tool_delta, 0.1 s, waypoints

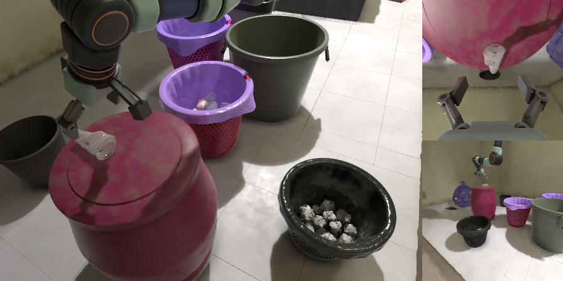R -241 311 378, -41 88 22, -47 0 -89, 96. Camera 849, -4 72 70, 100 6 0

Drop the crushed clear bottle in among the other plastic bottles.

R502505522500500500500
